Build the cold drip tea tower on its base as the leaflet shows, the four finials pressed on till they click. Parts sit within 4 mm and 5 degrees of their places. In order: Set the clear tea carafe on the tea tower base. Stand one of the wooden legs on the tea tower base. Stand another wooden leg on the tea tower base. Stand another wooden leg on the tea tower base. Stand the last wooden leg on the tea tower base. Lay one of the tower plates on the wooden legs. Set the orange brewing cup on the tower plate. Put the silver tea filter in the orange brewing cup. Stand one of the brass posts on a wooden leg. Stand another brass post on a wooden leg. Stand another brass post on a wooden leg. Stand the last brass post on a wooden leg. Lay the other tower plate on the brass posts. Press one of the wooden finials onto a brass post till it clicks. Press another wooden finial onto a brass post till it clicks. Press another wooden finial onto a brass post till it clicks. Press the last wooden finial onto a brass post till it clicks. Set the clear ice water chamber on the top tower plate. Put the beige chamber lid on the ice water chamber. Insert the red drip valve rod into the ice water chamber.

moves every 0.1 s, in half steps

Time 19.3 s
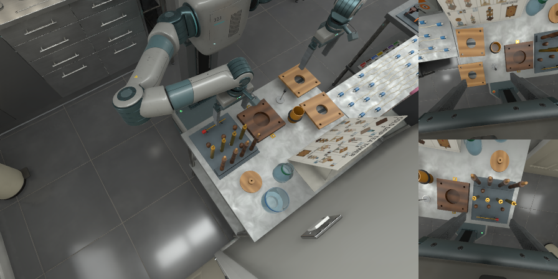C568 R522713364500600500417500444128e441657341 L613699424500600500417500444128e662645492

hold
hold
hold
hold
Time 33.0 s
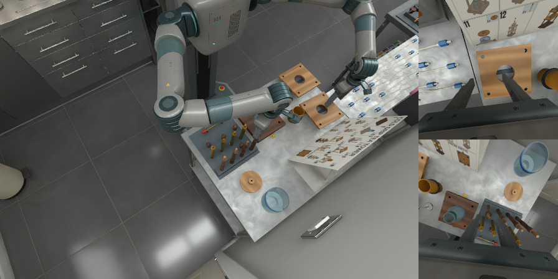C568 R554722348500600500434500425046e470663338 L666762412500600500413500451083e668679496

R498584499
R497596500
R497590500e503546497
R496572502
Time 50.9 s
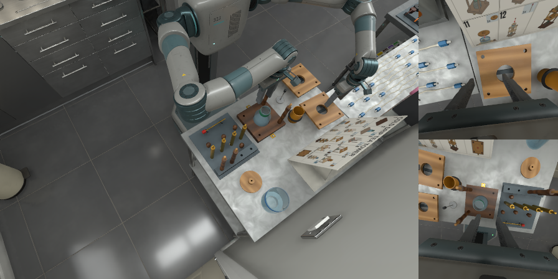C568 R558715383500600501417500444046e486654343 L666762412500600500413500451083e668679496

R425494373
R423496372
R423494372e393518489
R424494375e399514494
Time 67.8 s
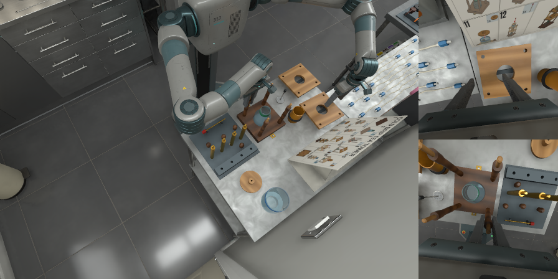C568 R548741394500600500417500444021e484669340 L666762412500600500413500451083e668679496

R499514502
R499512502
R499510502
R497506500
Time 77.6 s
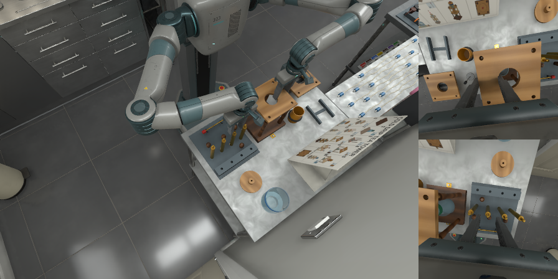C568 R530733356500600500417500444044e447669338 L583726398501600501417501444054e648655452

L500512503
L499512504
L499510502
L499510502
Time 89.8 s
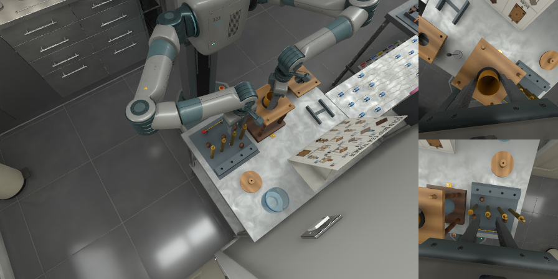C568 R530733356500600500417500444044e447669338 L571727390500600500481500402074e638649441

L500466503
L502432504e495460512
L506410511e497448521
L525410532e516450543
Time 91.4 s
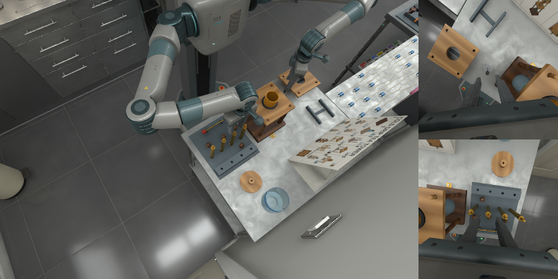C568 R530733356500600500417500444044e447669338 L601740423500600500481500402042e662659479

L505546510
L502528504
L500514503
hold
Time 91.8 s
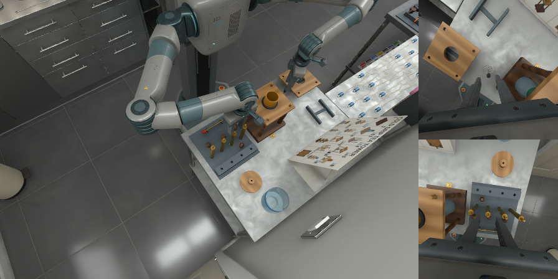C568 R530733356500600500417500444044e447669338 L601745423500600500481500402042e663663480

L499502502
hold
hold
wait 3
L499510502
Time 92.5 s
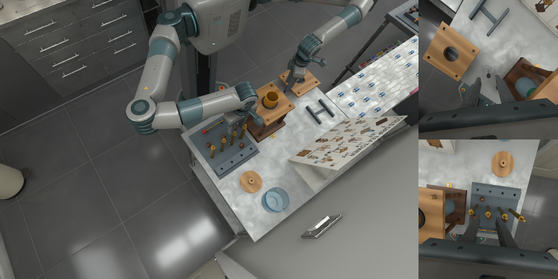C568 R530733356500600500417500444044e447669338 L601745423500600500481500402042e663663480

L500524500
L500544500
L500554500
L499552502
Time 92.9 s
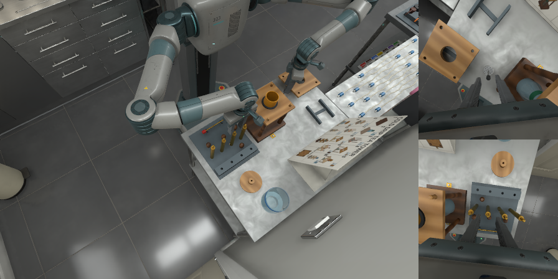C568 R530733356500600500417500444044e447669338 L601751423500600500481500402042e663667479

L500540500
Le497508492
hold
L499502502498500499500
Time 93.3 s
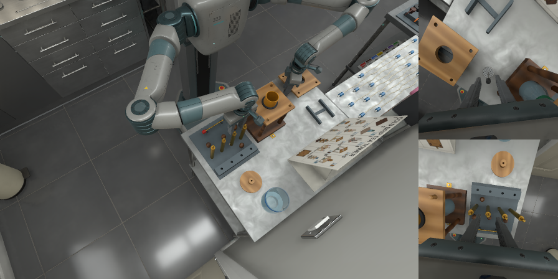C568 R530733356500600500417500444044e447669338 L601756423500600500481500402042e663670478

hold
hold
hold
L500498503500500500465
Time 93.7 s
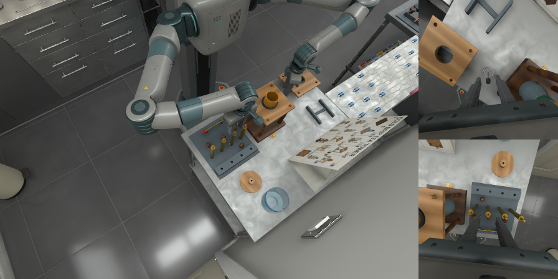C568 R530733356500600500417500444044e447669338 L601756423500600500481500402042e663670478

hold
hold
L499498502
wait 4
L499498502
hold
hold
L499484502
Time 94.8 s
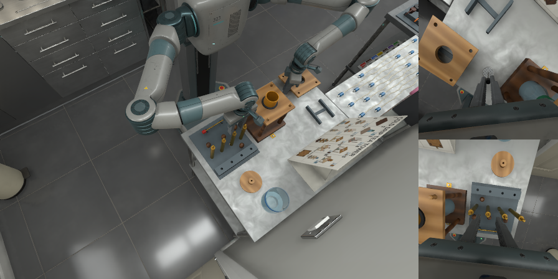C568 R530733356500600500417500444044e447669338 L601756423500600500481500402013e663670478

L497464500
L498430499
L494400498
L489378491
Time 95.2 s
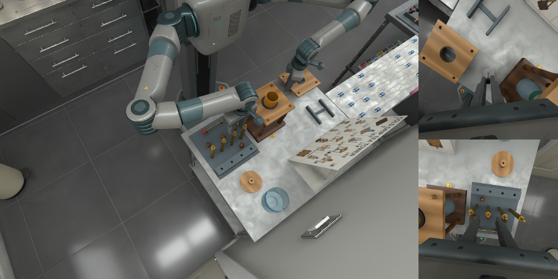C568 R530733356500600500417500444044e447669338 L601747423500600500481500402013e663665479

L483368486e482422490
L476364479e476416482
L471364475e470414476
L468364472e467418474
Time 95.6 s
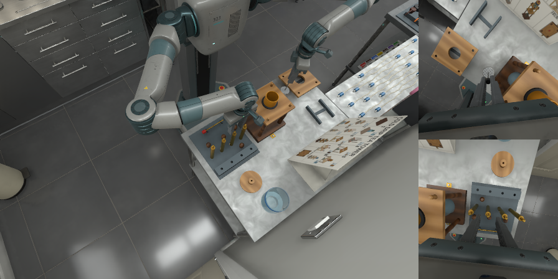C568 R530733356500600500417500444044e447669338 L598726419500600500481500402013e660651477

L467366468e464422471
L462368464e460424467
L457374457e453428459
L447388445e444434443
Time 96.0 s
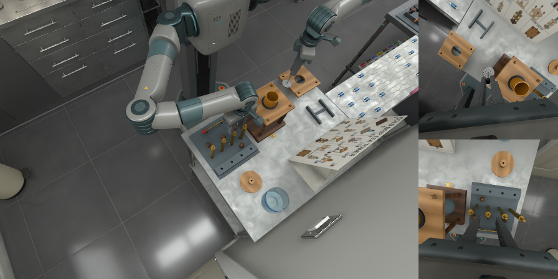C568 R530733356500600500417500444044e447669338 L592705414500600500481500402013e654638472

L435404432e434442426
L423424422e425450413
L413440414e420460406
L415462415e420472409
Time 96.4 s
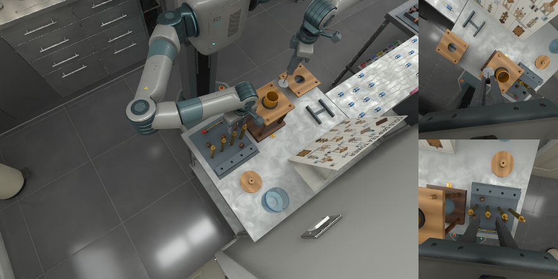C568 R530733356500600500417500444044e447669338 L581691401500600501481501402013e642629459

L424482423
L447506445
L468522470
L486526488
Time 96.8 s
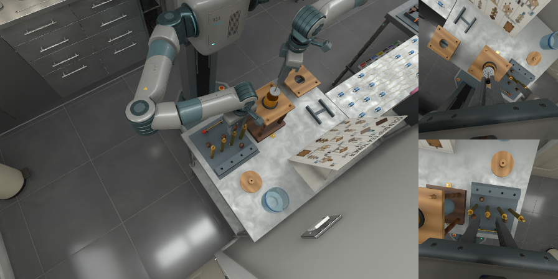C568 R530733356500600500417500444044e447669338 L571690391501600501481501402013e633628448

L497522497
L499516502
hold
L500506503
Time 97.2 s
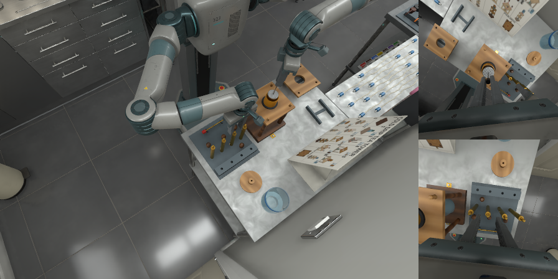C568 R530733356500600500417500444044e447669338 L570694390500600500481500402013e633629447

hold
hold
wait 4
L500498506
hold
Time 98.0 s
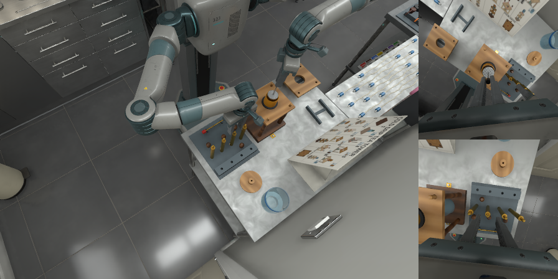C568 R530733356500600500417500444044e447669338 L570694390500600500481500402013e633630447

hold
hold
hold
L503502503
L503506503
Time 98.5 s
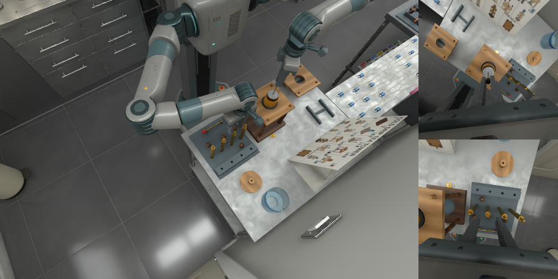C568 R530733356500600500417500444044e447669338 L571694390500600500481500402013e633630447

L503510503
L502510504
L502510504
L500510503
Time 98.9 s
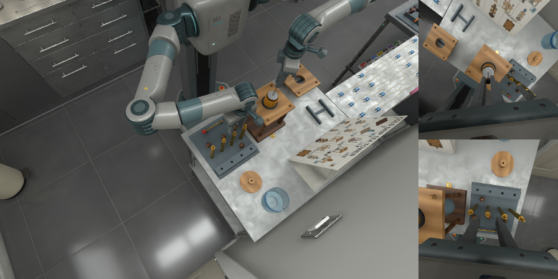C568 R530733356500600500417500444044e447669338 L571696390500600500481500402013e634631447

L500510503
L500510503
L500508503
hold
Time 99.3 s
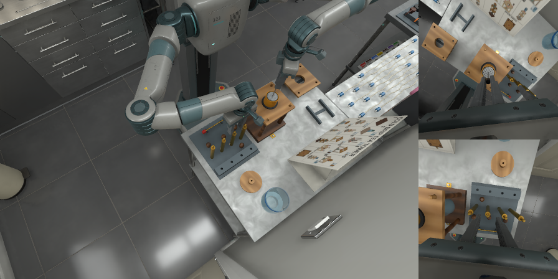C568 R530733356500600500417500444044e447669338 L571698390500600500481500402013e634632447

hold
hold
hold
L500512503
L500526503
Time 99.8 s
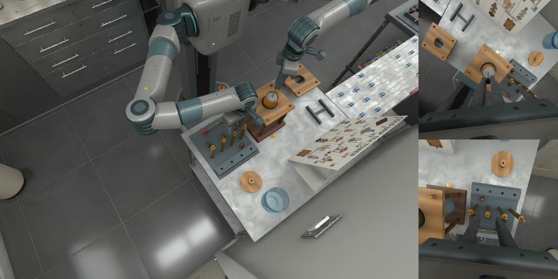C568 R530733356500600500417500444044e447669338 L571699390500600500481500402013e634632447

L500546503
L500560503
L499566504e506532487
L500566503
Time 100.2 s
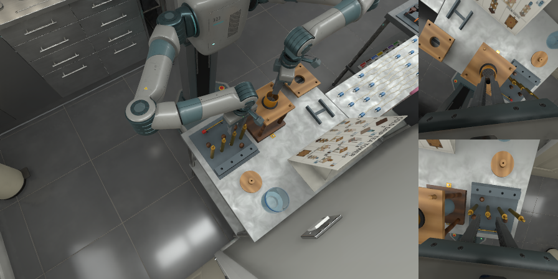C568 R530733356500600500417500444044e447669338 L571709390500600500481500402013e635637445

L500554506
L500540503500500500500
L502528504
L500518503
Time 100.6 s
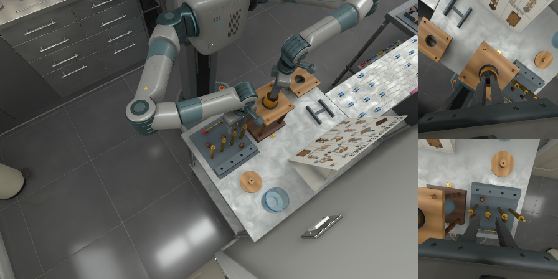C568 R530733356500600500417500444044e447669338 L571715390500600501481501402013e636640444

L500510503
L500506503
hold
hold
hold
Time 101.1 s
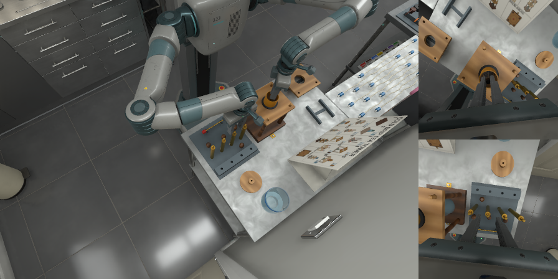C568 R530733356500600500417500444044e447669338 L571717390500600500481500402013e636641443

L500500503500500500517
hold
hold
hold
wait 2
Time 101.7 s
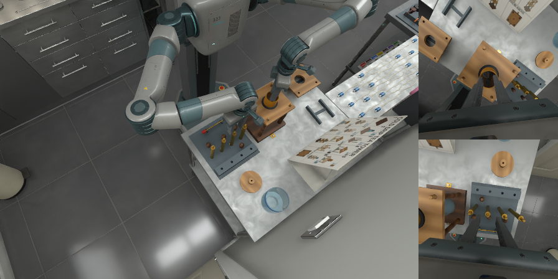C568 R530733356500600500417500444044e447669338 L571717390500600501481501402030e636641443

R509494508 L500482503
R521490516 L502464504
R542484531 L509440514500502500500
R558480543 L523428525500504500500
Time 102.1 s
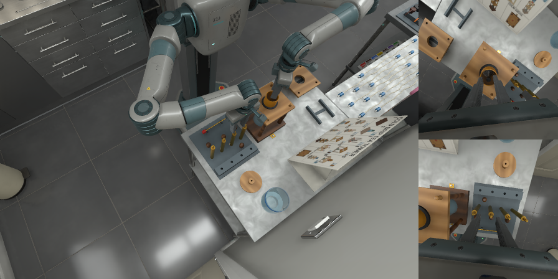C568 R534731358500600500417500444044e450668338 L571711391500600501480501402030e636639444

R564486545 L547446549500512500500
R555496540 L568478571500522500540e560502577
R537506527 L587516586500528500540e575524590
R520512517 L590538592500530500540
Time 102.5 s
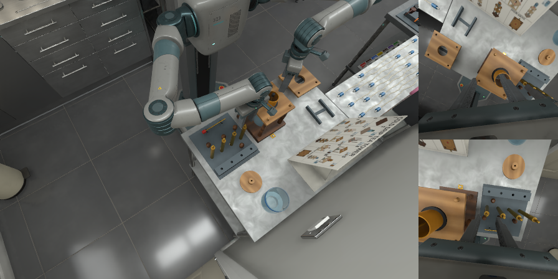C568 R542731364500600500417499444044e462667337 L580707399500600500471500404069e644638455

R506512508 L590554592500530500513
R500510503 L588560591500528500500
L588566591501528498500
L587566589501528498500e561560609
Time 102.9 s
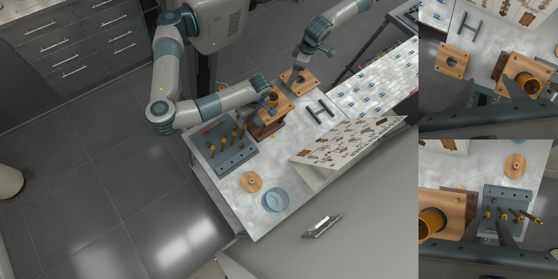C568 R542733364500600500417500444044e462668337 L597718416500600500454500411082e657647472

L587568589501528498500e554560614
L587566589500528500500e546562620
L585568591503528500500e541562623
L587568589501528498500e533564627
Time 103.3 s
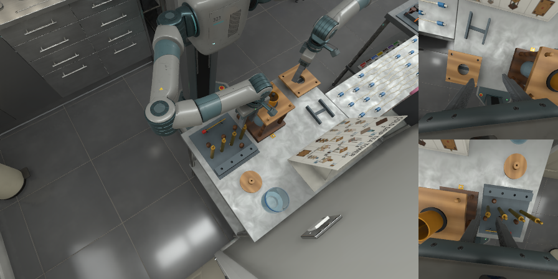C568 R543733365500600500417500444044e462668337 L611729430500600500441500419082e665657492

L587568589501528498500e523558629
L585566588500528500500
L585566588500528500500
L584568589501528498500
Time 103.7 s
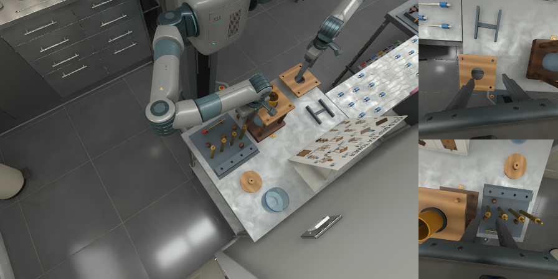C568 R543733365500600500417500444044e462668337 L625741444499600500429499430082e668667514

L585568588501528498500
L584570587501528498500
L574574576500524497500
L562576565500520497500
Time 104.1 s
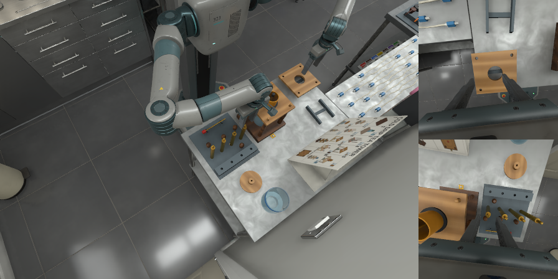C568 R543733365500600500417500444044e462668337 L638752457500600500419500441082e666674535

L541566544
L523552525
L508532509
L500518503
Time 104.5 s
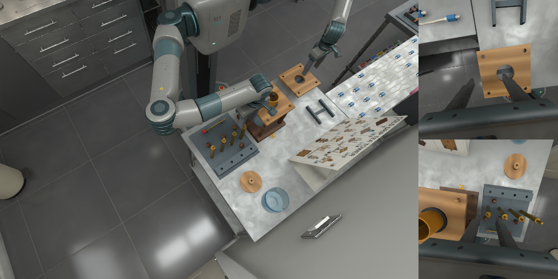C568 R543733365500600500417500444044e462668337 L643761461500600500417500444082e664678542

L499508502500500500500e502496494
hold
hold
hold
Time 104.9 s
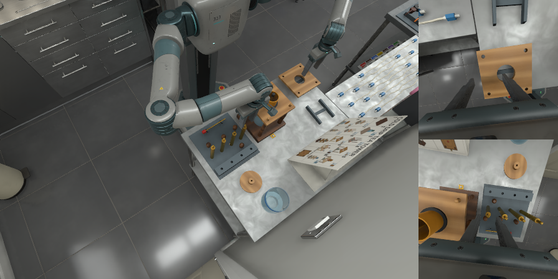C568 R543733365500600500417500444044e462668337 L643762462500600500417500444082e664678542

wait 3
L496496499
L494496498
hold
hold
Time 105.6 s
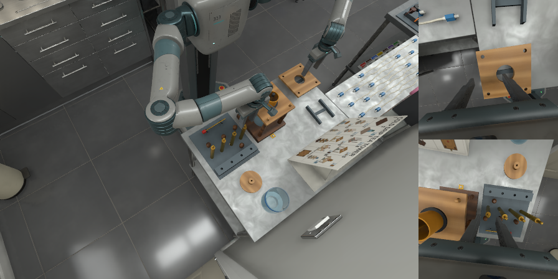C568 R543733365500600500417500444044e462668337 L642762461500600500417500444082e664677542

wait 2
R499510502
R500526500
R500552500501500498500
R498574499e498538499
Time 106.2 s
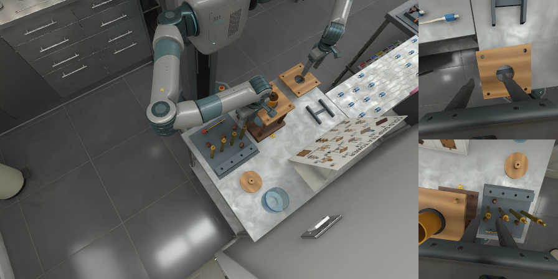C568 R543736365500600500417500444044e463670337 L642762461500600500417500444082e664677542

R498582499e498544499 Le501500496
R497578500
R497558500498500499500
R496544502
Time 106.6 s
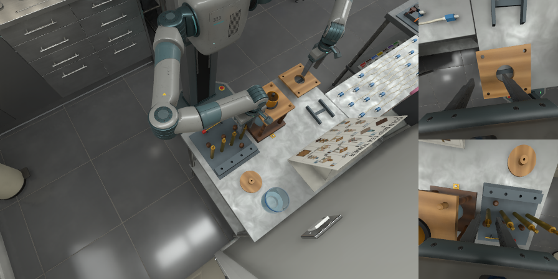C568 R543749364500600500417500444044e462677337 L642762461500600500417500444082e664677542

hold
hold
hold
hold
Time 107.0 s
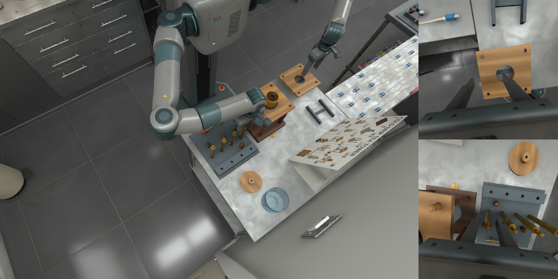C568 R543752364500600500417500444044e462679337 L642762461500600500417500444082e664677542

R497500500500500500466
hold
hold
hold
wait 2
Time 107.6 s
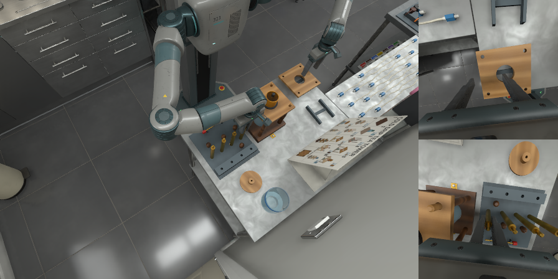C568 R543752364500600500417500444018e462679337 L642762461500600500417500444082e664677542

R497482500
R499460502
R502424501
R505392504
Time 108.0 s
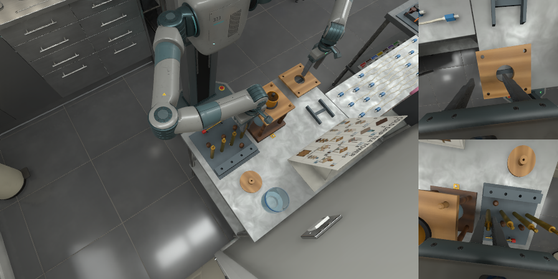C568 R543745364500600500417500444018e462676337 L642762461500600500417500444082e664677542

R510368506
R518358510e523416507
R524356513e529414509
R528354514e538410514
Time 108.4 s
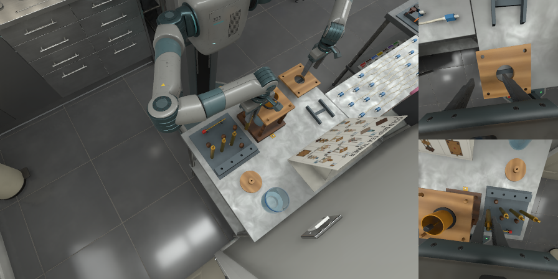C568 R546723366500600500417500444018e465664338 L642762461500600500417500444082e664677542

R531356516
R535360518
R540380519
R544404520
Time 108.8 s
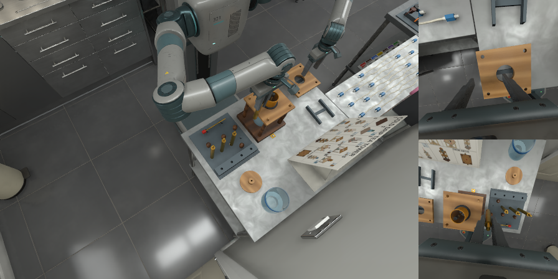C568 R553701368500600500417500444018e472650341 L642762461500600500417500444082e664677541

R557434526
R572452534
R591456542e597464532
R607454548e612460542
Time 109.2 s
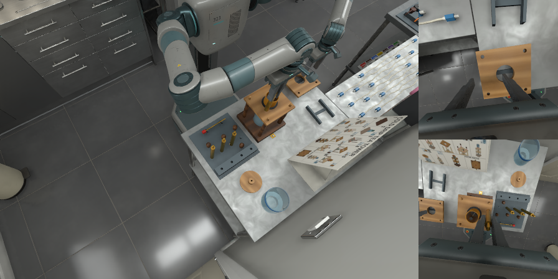C568 R565693374500600500417500444018e485644345 L642762461500600500417500444082e664677541

R618464553
R624484556
R621510553
R609528548
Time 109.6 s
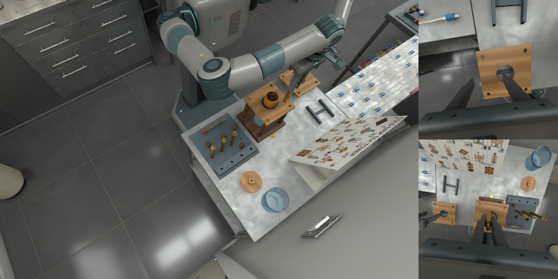C568 R585691382499600500417499444018e504640353 L642762461500600500417500444082e664677541

R579540534
R545544521
R519536509
R503528503
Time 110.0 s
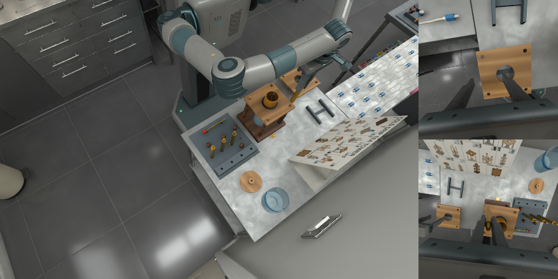C568 R593697386500600500417500444018e514643357 L642762461500600500417500444082e664677541

R499518502
R499512502
hold
hold
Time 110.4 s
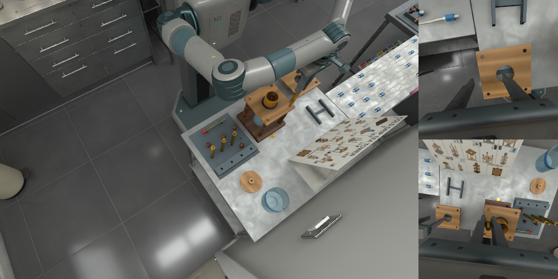C568 R594700386500600500417500444018e515645356 L642762461500600500417500444082e664677541

hold
R494498500
hold
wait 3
R497502500
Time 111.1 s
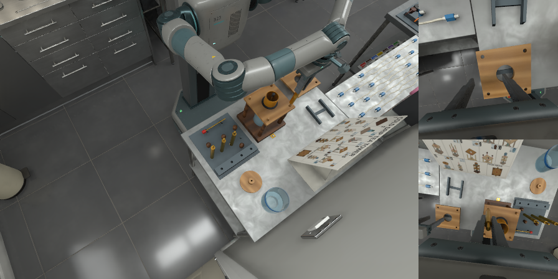C568 R593700386500600500417500444018e514645356 L642762461500600500417500444082e664677541

R498506499
R500510497
R500510497
R498512499
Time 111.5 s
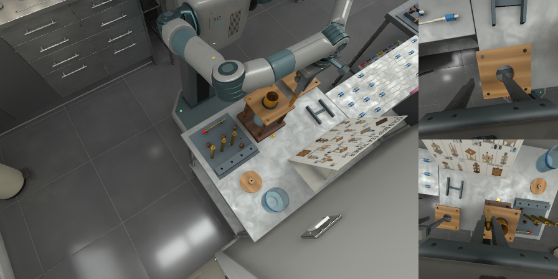C568 R594701386500600500417500444018e515646356 L642762461500600500417500444082e664677541

R497512500
R496512502
R496512502
R496512502
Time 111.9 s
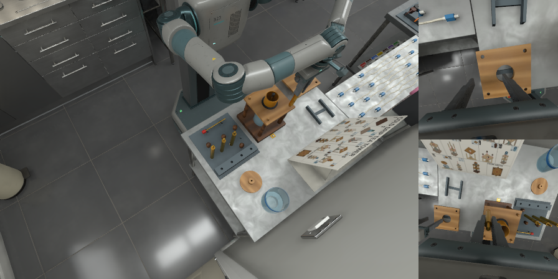C568 R594704386500600500417500444018e515647356 L642762461500600500417500444082e664677541

R497512500
R497512500
R497510500
R497508500
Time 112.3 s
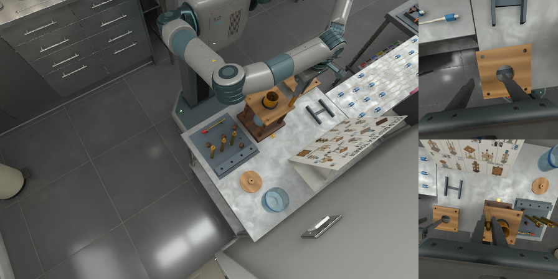C568 R594706386500600500417500444018e515649355 L642762461500600500417500444082e664677541

hold
hold
hold
R496500502500500500517
hold
